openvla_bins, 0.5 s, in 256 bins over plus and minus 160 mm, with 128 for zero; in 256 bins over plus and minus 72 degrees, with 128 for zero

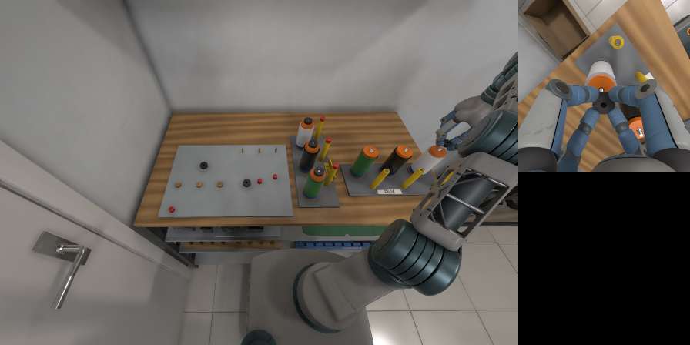R 629 -104 679, 0 58 82, -99 8 -6, 25, tips 0 -23 157, 22 0 157, 0 21 158, -22 0 157. Base. Head 2 55. Camera 688, 0 -57 -82

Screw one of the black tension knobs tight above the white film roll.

130 129 130 128 125 123 16 128 128 128 128 128 128 128 128 128 128 128 128 128 128 128 128 128
